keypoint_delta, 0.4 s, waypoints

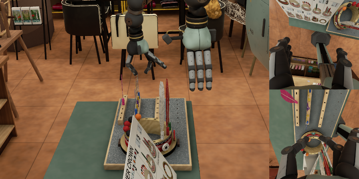R -7 671 1505, 8 100 0, 99 -7 14, 28, tips 0 -24 145, 23 100 131, 0 22 147, -23 102 129. L 155 468 1012, 0 100 0, -5 0 100, 126, tips 0 76 145, 23 -74 147, 0 -74 147, -23 -74 147. Base. Camera 1727, -2 45 89, 100 5 0

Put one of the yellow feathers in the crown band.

R475532544491499510501501487t500500500i500504496m500500500r500500500 L499500500501500500501500500 B500500500
